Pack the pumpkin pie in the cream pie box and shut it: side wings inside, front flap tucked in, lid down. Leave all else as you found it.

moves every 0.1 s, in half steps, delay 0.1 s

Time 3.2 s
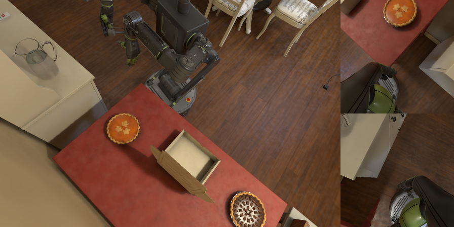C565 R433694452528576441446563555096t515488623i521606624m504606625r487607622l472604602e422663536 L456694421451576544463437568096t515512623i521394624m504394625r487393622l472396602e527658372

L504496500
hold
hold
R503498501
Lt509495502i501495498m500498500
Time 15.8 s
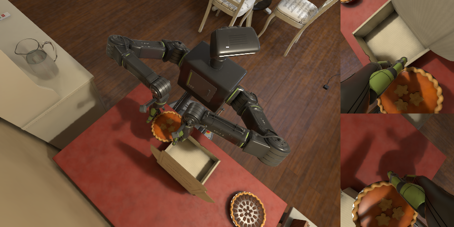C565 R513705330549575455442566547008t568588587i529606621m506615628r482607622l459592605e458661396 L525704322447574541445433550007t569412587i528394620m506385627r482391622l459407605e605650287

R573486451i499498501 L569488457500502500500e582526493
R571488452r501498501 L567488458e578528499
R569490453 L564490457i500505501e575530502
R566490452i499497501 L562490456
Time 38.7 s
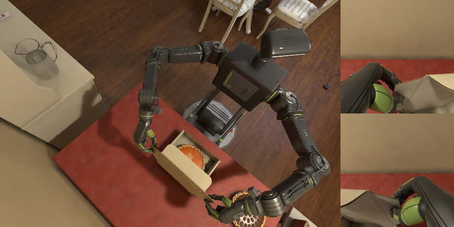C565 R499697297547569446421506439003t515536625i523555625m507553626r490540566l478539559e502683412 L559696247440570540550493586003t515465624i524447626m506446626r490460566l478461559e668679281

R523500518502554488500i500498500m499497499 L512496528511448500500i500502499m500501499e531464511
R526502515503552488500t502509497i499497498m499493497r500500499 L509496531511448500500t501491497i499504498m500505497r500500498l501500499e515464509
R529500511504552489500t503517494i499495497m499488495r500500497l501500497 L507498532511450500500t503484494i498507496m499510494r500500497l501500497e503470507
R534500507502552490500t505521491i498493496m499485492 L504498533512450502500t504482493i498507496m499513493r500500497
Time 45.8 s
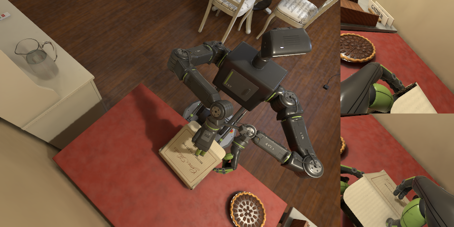C565 R554697301509599510452514414049t515514624i524579625m507579626r490540566l478539560e524659383 L573715281414545475464482591001t515461623i524446627m508444627r490457556l478458551e670693280

R500500511500508500500 L503502516502518499500t500502500i500498500m500498500e531518506
R503498512500506500500 L507500521503518497500t500504500i500496500m501497499e533518505
R501496513498506501500 L509500520503514497500t500511500i499490498m500489498r500501502l500501501e527512506
R502502514501506502500 L514508518506508498500t501515501i499488499m499488498r501504504l501503503e522510506
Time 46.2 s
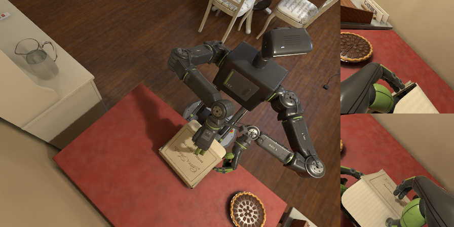C565 R555697302510599510448514416049t515515624i524579625m507579626r490540566l478539560e524658384 L574715284413547484473482595010t514465623i525440627m509439627r490457556l478458551e675697281

R503496512500506500500 L517506514506506498500t501510501i499489497m498492498r500501505l501502505e527506506
R505498511500506500500 L518510512507506495500t500502501i499497499m498499500r500501503
R505498511500506500500 L516510513508504492500i499502500m499502500r500499504l500500502
R506500513 L515508513509502492500m499503500r500499503l500500502
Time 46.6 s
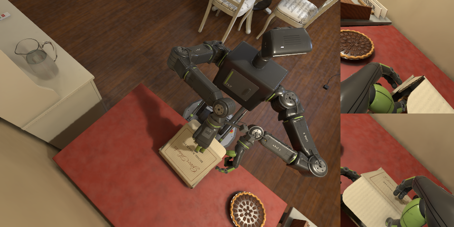C565 R556697304510599510444514418049t515515624i524579625m507579626r490540566l478539560e524656385 L578718286413549490477479595032t515476624i524429625m507430625r490459561l479461555e679697282

R506498513500502500500 L518494501511500484500t500499500r500499503
R507498512 L526476484513496475500i500501500m500501500r500500502l500500502
R507500512498502501500t499500500 L532462473516492467500
R508504514496502502500 L530458468516492461500r500501501l501500502
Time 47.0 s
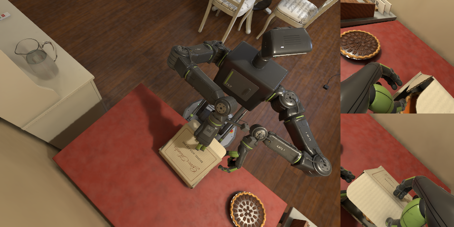C565 R557697306510599510443514419049t515515624i524579625m507579626r490540566l478539560e524656385 L582717286420560494474473593027t515474624i523432625m506433625r490458564l478461558e681694282

R511512515493500505500 L517466469513498459500r500501501
R513518516491498508500 L496482471509510466500
R516522517491500510500i499498500 L472492466503524472500
R516524517490500513500i499497500m499498499 L452498455502534475500
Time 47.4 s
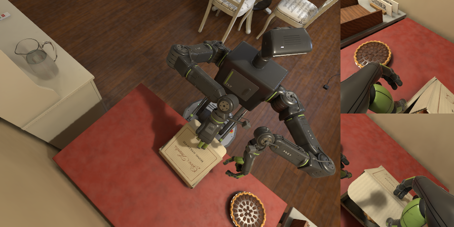C565 R560700309505600504442506419050t515515624i524580625m507580626r490540566l478539560e523656387 L586712278442581503468473591027t515474624i523432625m506433625r490459566l479461559e675686281

R513526516489500514500 L438498446501540478500
R513524514490500511500 L429496442500544480500e441490495
R511522515491500510500m500500501 L427496442498540481500e434484498
R511518515491500510500t501500500i500498500 L430496445495532483500
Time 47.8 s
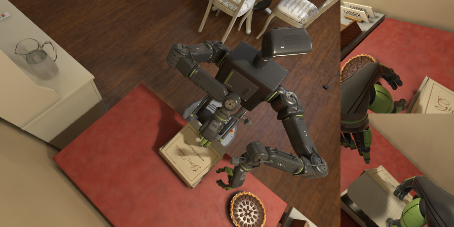C565 R562705311497600497442495419049t515514624i523579625m506578625r490540566l478539560e523655387 L575712269458589519490474596027t515474624i523432625m506433625r490459566l479461559e666685280

R510514513492500508500 L427502458491522484500
R510514513492500508500 L419510474489514485500
R510514513492500508500m501500499 L405522493487508486500
R509514511492500508500 L396534510485506487500
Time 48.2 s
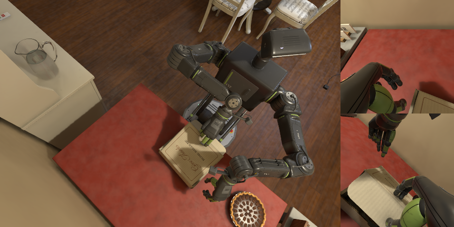C565 R564709313490599490442486420050t515515624i523579625m506579626r490540566l478539560e524655386 L559713259474594523505478597027t515474624i523432625m506433625r490459566l479461559e647682281

R506512508493500509500 L402544521486504489500
R505512507491500510500i500497500 L422548525490504491500e417508536
R505512507490500513500 L446550526494502496500
R504512505489500514500t500501500 L471546524496500500500
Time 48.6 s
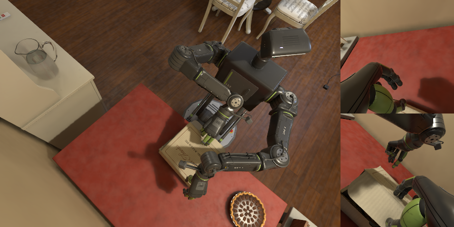C565 R565712314482597483444476421050t515514624i524579626m507579625r490540566l478539560e527655383 L537724263484597516508485599026t515474624i523432625m506433625r490459566l479461559e623684290

R504516505484500518500t499501500i500497500 L489548520
R502522504478500525500 L499550518
R502520504481500521500 L501538513
R501510502490500511500 L501518506
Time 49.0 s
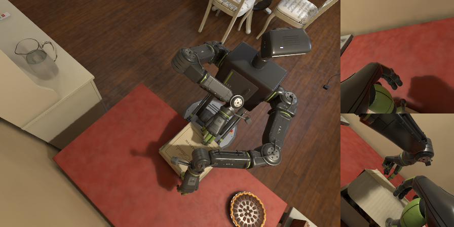C565 R566716314468590471449457425048t515514624i524577626m507579625r490540566l478539560e531655379 L535734266484598515507486599026t515473624i523432625m506433625r490459566l479461559e622689290

Ri500500499
Ri500501499
Ri500502500 Lt498503500
R495502498t499502500
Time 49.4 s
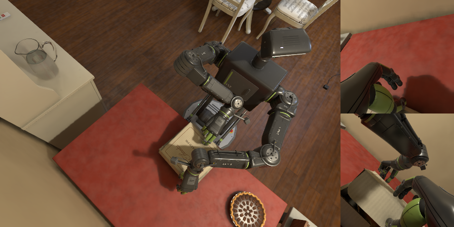C565 R566717314465588469450454427049t515514624i524577625m507579625r490540566l478539560e532655378 L535736267484598515507486599024t516472624i523432625m506433625r490459566l479461559e622690290

R488508492498500501500
R484512489497500503500i500501500 Lt497504501
R484512487
R484512487503500497500 Lt497505501
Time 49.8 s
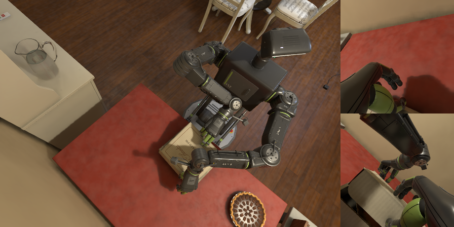C565 R563719312464588468450453427050t515514624i524579625m507579625r490540566l478539560e531656378 L535736267484598515507486599024t516472624i523432625m506433625r490459566l479461559e622690290

R483510486509500490500t499503500
R484508489510500487500
R491510495507500491500 Lt496505500
R496514500505500496500t500505500i500498500m499499500
